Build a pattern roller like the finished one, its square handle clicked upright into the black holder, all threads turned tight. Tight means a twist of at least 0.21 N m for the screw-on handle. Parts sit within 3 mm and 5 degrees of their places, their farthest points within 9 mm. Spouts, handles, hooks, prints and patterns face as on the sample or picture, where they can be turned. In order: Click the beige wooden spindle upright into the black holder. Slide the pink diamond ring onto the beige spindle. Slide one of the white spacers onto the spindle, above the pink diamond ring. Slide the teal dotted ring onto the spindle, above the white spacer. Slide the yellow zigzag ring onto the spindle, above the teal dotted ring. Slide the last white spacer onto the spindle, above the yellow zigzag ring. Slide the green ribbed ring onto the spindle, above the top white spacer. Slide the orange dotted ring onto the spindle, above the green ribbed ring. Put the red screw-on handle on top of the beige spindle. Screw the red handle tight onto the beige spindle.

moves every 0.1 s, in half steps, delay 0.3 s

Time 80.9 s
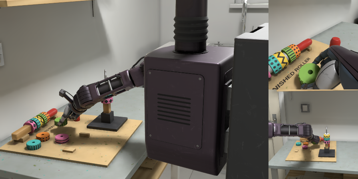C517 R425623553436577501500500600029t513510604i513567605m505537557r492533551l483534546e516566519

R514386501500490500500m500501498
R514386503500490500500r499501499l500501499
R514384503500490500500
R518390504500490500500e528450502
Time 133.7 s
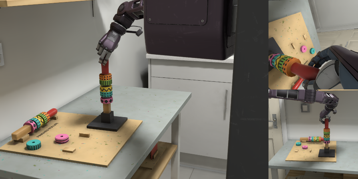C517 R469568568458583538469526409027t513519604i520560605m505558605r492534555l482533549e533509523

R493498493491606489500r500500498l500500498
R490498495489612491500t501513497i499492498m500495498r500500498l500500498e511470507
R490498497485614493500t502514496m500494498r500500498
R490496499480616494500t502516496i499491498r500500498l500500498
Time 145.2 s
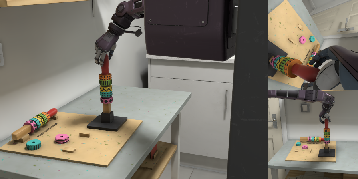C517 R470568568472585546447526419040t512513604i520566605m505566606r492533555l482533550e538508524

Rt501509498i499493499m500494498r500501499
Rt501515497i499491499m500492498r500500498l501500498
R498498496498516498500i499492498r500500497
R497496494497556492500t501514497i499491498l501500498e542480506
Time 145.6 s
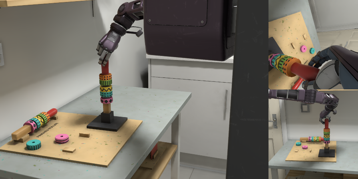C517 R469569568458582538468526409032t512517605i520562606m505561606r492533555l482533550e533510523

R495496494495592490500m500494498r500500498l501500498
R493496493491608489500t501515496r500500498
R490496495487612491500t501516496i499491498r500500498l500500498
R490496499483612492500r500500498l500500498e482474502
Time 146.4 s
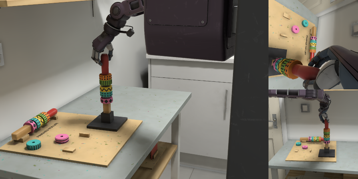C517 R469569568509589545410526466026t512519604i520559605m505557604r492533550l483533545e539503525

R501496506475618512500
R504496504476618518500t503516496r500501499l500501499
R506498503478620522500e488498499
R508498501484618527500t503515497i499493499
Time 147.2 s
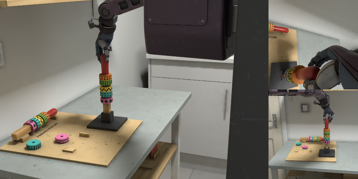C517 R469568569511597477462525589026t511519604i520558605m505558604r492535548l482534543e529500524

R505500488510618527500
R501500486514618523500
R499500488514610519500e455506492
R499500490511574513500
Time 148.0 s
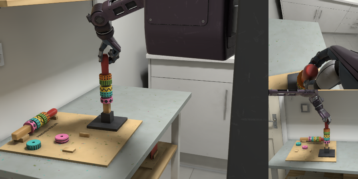C517 R470568568460590518582525552026t511520604i520558605m505558605r491536547l482535543e526500523

hold
Rt503508498i499497499m500496499
Rt500499500i500499500m500499500
Rt500498500i500502500m500502500
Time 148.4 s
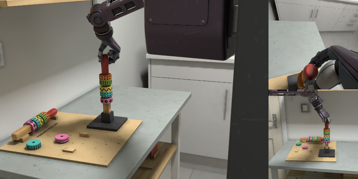C517 R470568568461590520583525550026t511520604i520558605m505558604r491536547l482535543e525500523

Rt500496500i500504500m500504500
Rt501494500i500507500m500507500r500500501l500500501
Rt501495500m500507500r501497503l500500503
Rm500503500r500498505l500499503
Rt501500500i499501500r500499503l501498505
R502496500496476498500r500500502l500499503
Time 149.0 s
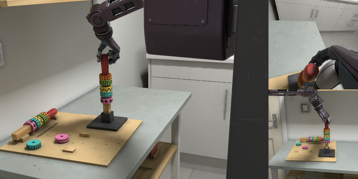C517 R469569568461590520583525550037t512514604i521564605m505564605r491536548l481535543e525500523

R502496502489434491500r500500502
R499496506485398483500l500500501
R497496506486384479500r500500502e526492506
R496496504488384475500r500500502
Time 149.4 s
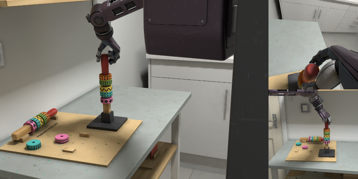C517 R469569568460591514577525558040t512513604i520566605m505566605r492534552l482534548e526500523

R492496501492384471500l501500501
R490498499499384468500r500500501
R490500497507382468500
R493498493511384471500l500499501e486500497
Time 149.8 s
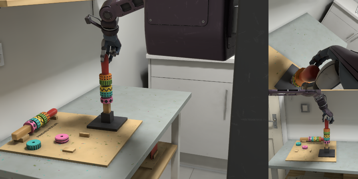C517 R469568569479595479519526595040t513513604i520566605m505566605r492533554l482534549e532499524

R495498490516384473500e494496499
R497498490520382476500e504500500
R499498488524384480500e516502503
R501500488525382486500e528502504
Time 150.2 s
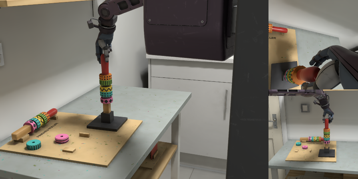C517 R468568569518597481449525582040t513513604i520566605m505566605r492533555l482533550e529500524

R503500488527382492500
R507500489526382496500
R509498491526382502500
R511500493522384506500
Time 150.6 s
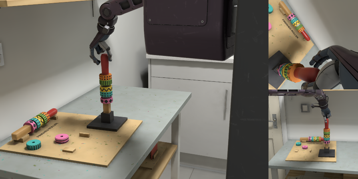C517 R468568568531594514409525533040t513513604i520566605m505566605r492533555l482533550e531500524

R510500495519386508500
R510500497515390509500
R510500501511386511500
R508500501509398511500t500508500i500492500m500493500
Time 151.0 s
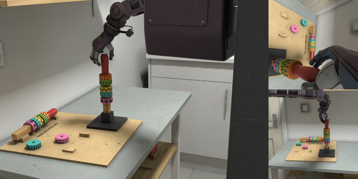C517 R469569568500588548416526453040t513513604i520566605m505566605r492533555l482533550e539503525

R502500498505436508500t500511500i500489500m500489500
Rt500502500i500498500m500497501
Rt500504499i500499499m500501500l500500499
R500498496t501511498i499496499m500499499r500500498l501500498
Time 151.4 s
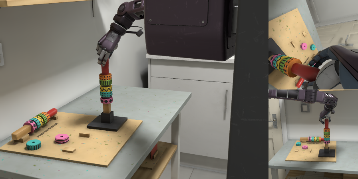C517 R470569568461583540464526410032t513517604i520562605m505562605r492533555l482533550e535509524

R500498496500500500500t501515496i499494499m500496498
R498498496500512498500i499494499r500500497l501500498
R495498494497552494500t501516496i499490498m500494498l501500498
R493496491495590490500r500500498
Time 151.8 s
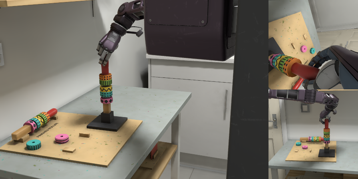C517 R469569568458583538468526409028t513520604i520561605m505560605r492533554l482533549e533510523

R491496493491610489500r500500498l500500498
R490496495489610491500r500500498l500500498e505468506
R490496497485610493500m500495499r500500498l500500498
R490496499480616494500
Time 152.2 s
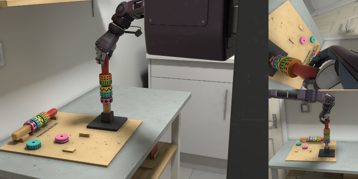C517 R469569568482585549435527429026t513520604i519560605m505558604r492533552l483533547e539508524

R492496503476622500500
R494496505474622504500r500501499l500501499
R497496506471624508500e460496495
R499496506473624514500
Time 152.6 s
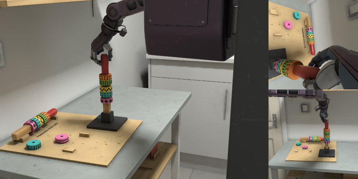C517 R469569568521591537404526491026t512520604i519559605m505558604r492533549l482533545e537503525

R503498506474624520500
R506498504478624524500i500493498r500501499l500501499e492496497
R508498503483622529500
R510498499489622531500t502511497i499496499m500497499
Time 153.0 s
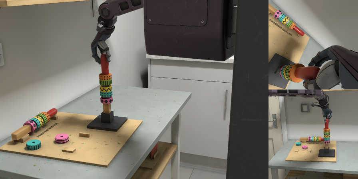C517 R469569568528596495426525562026t512520604i520559605m505558604r492534549l482534544e530502524

R510498497495624534500r499501499l500501499
R510500495501624532500t504512497m499496499e514496501
R509500491507622531500i499495499
R507500489512624527500t504511498r500501500
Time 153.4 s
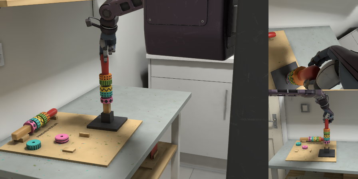C517 R469568569493597475492525597026t511520604i520559605m506559604r492535548l482535543e531501524

R503500488514610521500
R501500490513590515500e464504493
R501500492509556509500t504512497m500495499e468498495
R500498496504526504500t505514497i499494499m500494499
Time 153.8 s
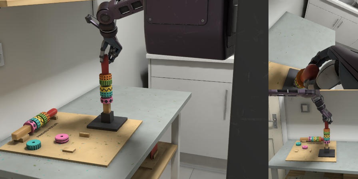C517 R469569568462592501563525574026t511520604i520559605m505560604r491536547l482535542e532501524

Rt506515496i499493498m500493498
Ri499492498
hold
Rt505511498i499495499m500495499
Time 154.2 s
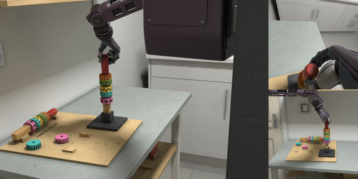C517 R469569568460590519582525551026t510521604i520559605m505560604r491536547l482535542e526502523

Rt501503500i499499500m500499500
Rt500499500i500501500m500501500
Rt500497500i500504500m500504500
Rt501494500i500506500m500506500
Rt502494500r500500503l500499501
Rt502496500m500502500r500498505l501498504
Rr500499503l501497504
R500498496500492498500r500498503l500499505
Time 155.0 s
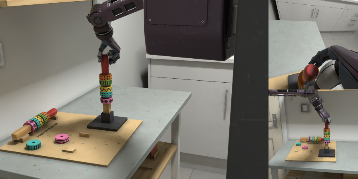C517 R469569568460590519582526551033t510517604i520563605m505564605r491536547l482535542e526502523

R500498500496460496500r500498503l500500503
R500498502493428491500t501500500l500500502
R502496504491412487500r500500502l500500501
R500496504493406485500l500500501e532488505
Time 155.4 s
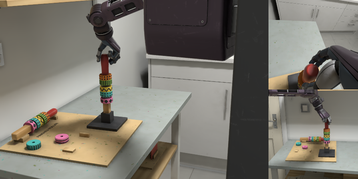C517 R469569568460590519582525552040t512513604i520565605m505566605r492534551l482533547e526502523

R498496502495406486500
R496498502499406486500r500501501
R496498500501404484500
R496498500503406484500
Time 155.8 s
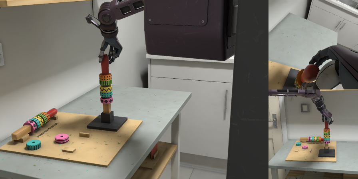C517 R469569568465593492545524586040t513513604i520565605m505566605r492533554l482533549e533500524

R496498498505406484500
R494498497507406487500
R494498496511406487500
R497498494513404489500
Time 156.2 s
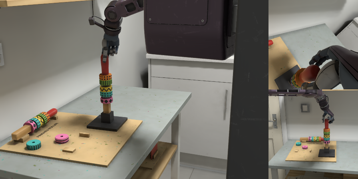C517 R469569569486596475486523596040t513513604i520565605m505566605r492534555l482533550e536500525

R497498492513404491500e484508499
R499498494513414493500t500507500i500493500m500494500
R498498496508446497500t500511500i500489500m500489500
R500498496504478498500t500503500i500497500m500497501
